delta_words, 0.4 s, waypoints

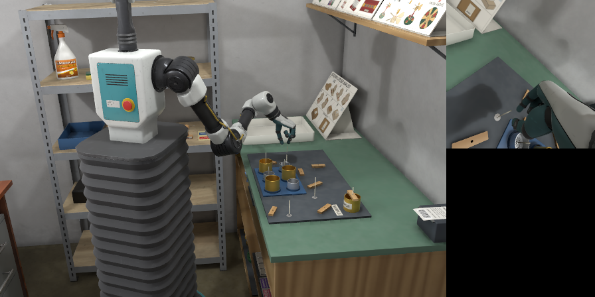R 251 725 1880, -1 100 0, 99 1 16, 5, tips 15 33 124, 15 61 126, 7 44 74, -10 40 66, -21 39 59. Base. Camera 850, -1 37 93, 100 3 0

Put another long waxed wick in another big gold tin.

R right 12 down 8 away 10 cw 5t500500500i500500500m500500499r500500500l500500500 B500500500
